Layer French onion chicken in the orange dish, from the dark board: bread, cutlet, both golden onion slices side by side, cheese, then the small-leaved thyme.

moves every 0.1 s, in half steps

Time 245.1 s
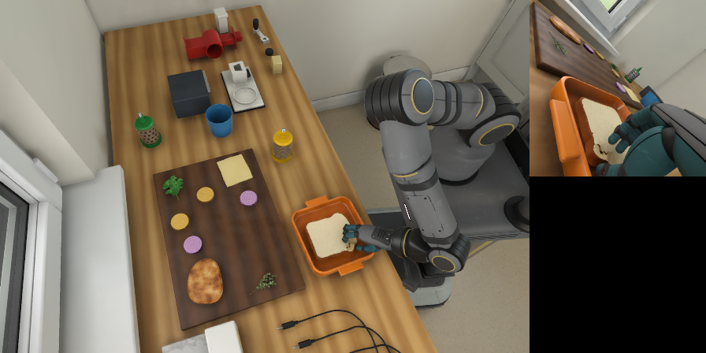C558 R550691321475596515419471550024t513521604i518558605m503558605e551598347

R500494500i500499500
R498482502
R492462502
R482438499
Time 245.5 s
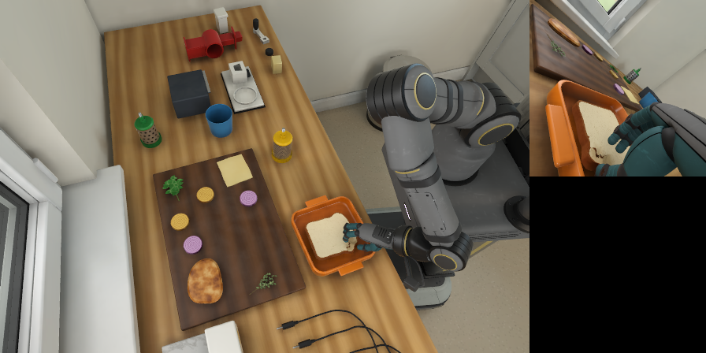C558 R549688321475596515419471550024t513521604i518557605m503558605e552596349

R468418493496496498500
R446414486494490502500e532438565
R423422477496484508500
R403438469497478520500
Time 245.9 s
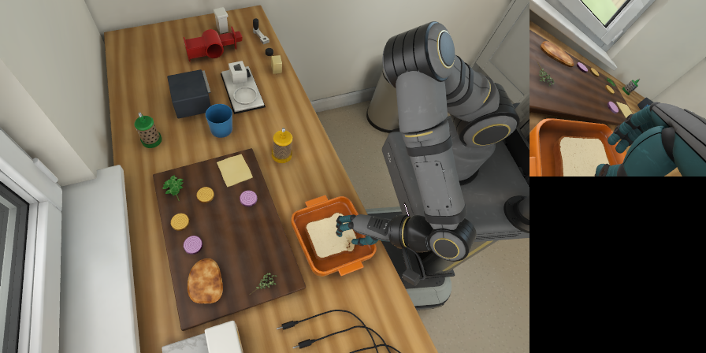C558 R541673318474596512416471547024t513521604i518557605m503558605e557585359

R391454462501474534500
R387468462499470544500e500502488
R385476460494468546500e490512488
R383484462487464538500e488512506
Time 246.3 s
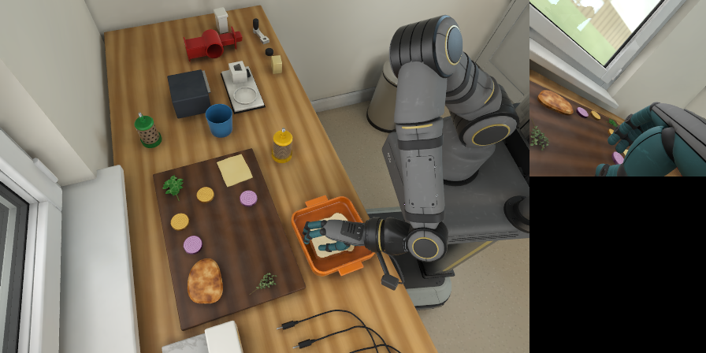C558 R520666311451587505418453533024t513521604i518557605m503558605e558584359

R383490464479462521500e491508524
R385500466476464499500e493506542
R393506468477468479500e492508550
R401510473481472467500
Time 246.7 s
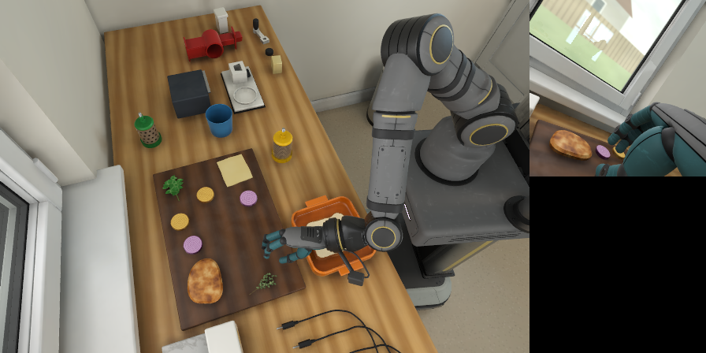C558 R500665303449584483414453521024t513521604i518557605m503558605e557585364

R411512475485476459500
R419514477489480458500
R425514478491484458500
R431514478495486460500
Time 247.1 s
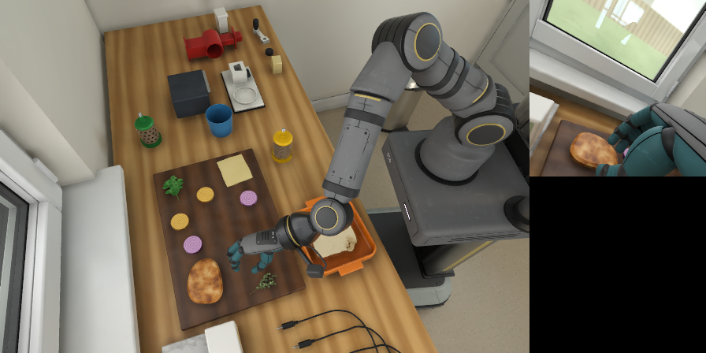C558 R485668298474593473403477512024t513521604i518557605m503558605e554588368

R435510478497488464500
R441508478499490472500
R441506480499492478500
R452506484500494486500
